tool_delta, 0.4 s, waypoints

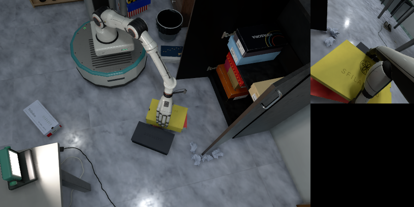R 167 1574 664, 5 100 7, -21 8 -97, 136, tips 21 -30 167, 30 162 168, 6 161 173, -17 159 168, -40 151 143. Base. Camera 1747, 4 90 43, 100 -5 0

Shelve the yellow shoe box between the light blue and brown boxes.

R461488498501498489500t496514504i500487505m500487502r500490503l499503498 B500500500
